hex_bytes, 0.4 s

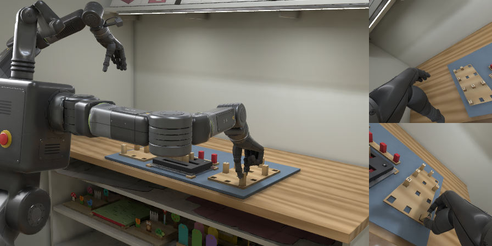R 191 406 1285, 0 100 0, 65 0 76, 6, tips 15 31 124, 16 59 125, 6 44 74, -10 40 66, -21 39 60. L -266 121 1676, 0 100 0, -47 0 -88, 96, tips 15 12 123, 21 -106 124, 4 -106 125, -13 -107 122, -28 -104 102. Base. Camera 466, 0 19 98, 100 -2 0

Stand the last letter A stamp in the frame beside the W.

97582A5DF800800800FFF8078547E48117AD7E18018027D08017FF7BF8068007D68008047FE800800800000800800800800800800800800800800800800800800800800800800
